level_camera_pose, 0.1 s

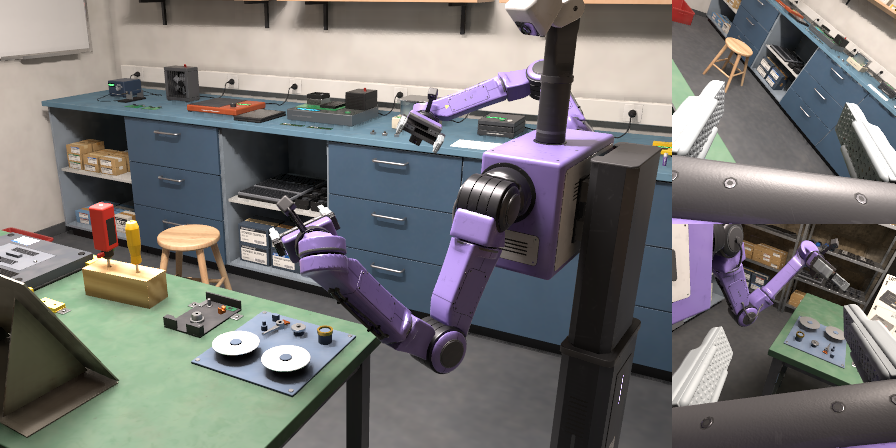R 210 363 1656, -21 7 -98, -89 -43 16, 94. L -73 439 1217, -24 7 97, 90 -36 25, 94. Base. Camera 698, 0 34 94, 100 0 0
R552591664479507402411457516094 L482610554476507597590464525094 B500500500

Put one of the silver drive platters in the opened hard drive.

L481610554476507597590464525094 B554503558
